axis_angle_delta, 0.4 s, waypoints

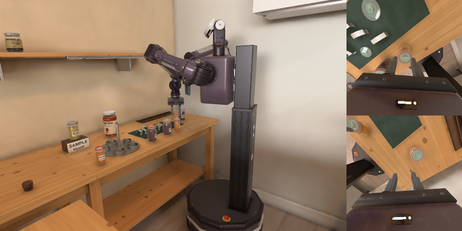R 391 -254 235, 0 -1 -100, 76 -65 0, 38. L 365 -12 121, 0 0 -100, -79 -62 0, 38. Base. Camera -374 1272 494, 50 -83 -25, -86 -50 -3

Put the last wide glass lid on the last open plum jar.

right position: 0.0 0.0 0.0
left position: 8.3 -1.3 -2.0; rotation: 0.39 0.57 0.72 0.1; gripper: 4.3
base: 0.0 0.0 0.0
